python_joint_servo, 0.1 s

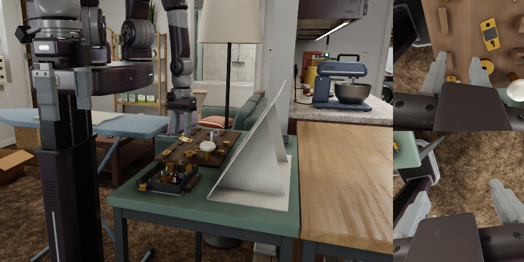R joints 66 19 8 124 1 30 -68, 189 -477 248, 1 1 -100, 0 -100 -1, 94. L joints -31 2 78 91 6 7 95, 265 60 78, 0 -1 -100, 94 -34 0, 37. Torso joints 868. Base. Camera 532 -983 352, -19 95 -25, 98 20 1
right.servo_j([1.158, 0.327, 0.142, 2.162, 0.024, 0.518, -1.180])
right.gripper.move(0.094)
left.servo_j([-0.543, 0.042, 1.369, 1.595, 0.106, 0.129, 1.662])
left.gripper.move(0.037)
torso.move(0.868)
base.move(0.000, 0.000, 0.000)

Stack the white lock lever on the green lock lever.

right.servo_j([1.158, 0.328, 0.142, 2.161, 0.022, 0.517, -1.178])
left.servo_j([-0.329, 0.023, 1.372, 1.705, 0.057, 0.039, 1.435])
